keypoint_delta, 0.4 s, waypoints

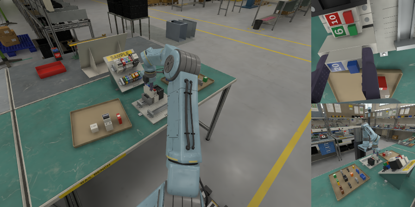R -29 524 741, 0 100 1, 63 0 -78, 44. Base. Camera 653, 0 66 75, 100 0 0

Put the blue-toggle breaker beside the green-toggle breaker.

R502513501505499494495500507 B500500500
